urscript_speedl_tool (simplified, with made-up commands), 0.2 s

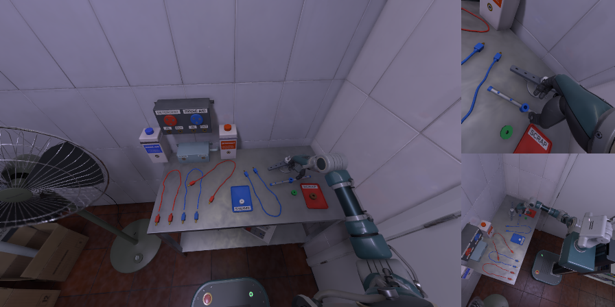R 303 606 430, 0 100 0, -21 0 98, 38, tips 15 20 124, 24 73 126, 6 73 125, -10 40 66, -22 39 60. Base. Camera 679, 0 74 67, 100 0 0

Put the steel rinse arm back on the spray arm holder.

speedl(in_tool([0.002, -0.003, 0.072, 0.00, 0.00, 0.00]), a=5)
rq_move(153)
set_thumb([0.000, 0.000, 0.000])
set_index([0.000, 0.000, 0.000])
set_middle([0.000, 0.000, 0.000])
set_ring([0.000, 0.000, 0.000])
set_little([0.000, 0.000, 0.000])
set_base([0.000, 0.000, 0.00])
